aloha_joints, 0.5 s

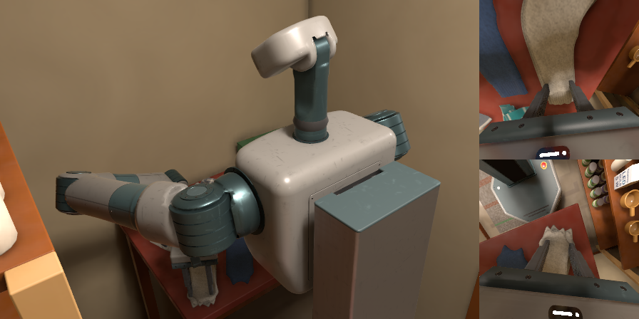R joints 62 -4 -101 102 -119 89 -41, 362 151 18, 0 0 -100, 50 87 0, 50. L joints 79 23 -112 94 -119 68 -75, 635 117 20, 24 9 -97, -37 93 0, 52. Torso joints 794. Base. Camera -480 497 980, 74 -45 -50, -56 -83 -7
[1.383, 0.401, -1.956, 1.648, -2.082, 1.181, -1.317, 0.40, 1.078, -0.075, -1.755, 1.778, -2.084, 1.549, -0.711, 0.39, 0.794, 0.000, 0.000, 0.000]

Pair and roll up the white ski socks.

[1.424, 0.408, -1.938, 1.695, -2.048, 1.222, -1.309, 0.40, 1.101, -0.076, -1.730, 1.810, -2.054, 1.573, -0.694, 0.39, 0.794, 0.000, 0.000, 0.000]
